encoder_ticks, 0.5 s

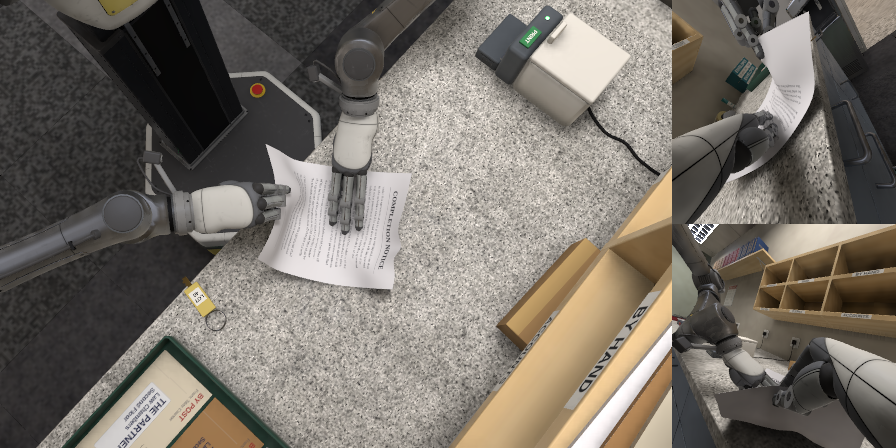R joints 13 67 -57 137 149 19 -82, 385 -103 96, 24 63 -74, 70 41 58, 0, tips 17 43 135, 18 55 136, 7 49 68, -11 47 60. L joints 56 42 -114 116 -17 -46 77, 434 28 -23, 23 2 -97, -46 88 -9, 36, tips 31 -108 96, 29 -155 104, 5 -166 110, -19 -156 106. Torso joints 850. Camera 623 -233 953, -15 17 -97, 75 66 -1
2201,2810,1398,3611,3748,2263,1119,0,17,43,135,18,55,136,7,49,68,-11,47,60,2686,2524,751,3363,1857,1522,2925,36,31,-108,96,29,-155,104,5,-166,110,-19,-156,106,850

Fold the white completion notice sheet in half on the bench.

2721,2821,954,3641,3917,2451,1291,0,19,57,130,20,42,131,7,48,68,-11,46,60,2689,2522,747,3364,1866,1516,2923,37,31,-106,99,29,-154,105,5,-164,111,-19,-156,106,849
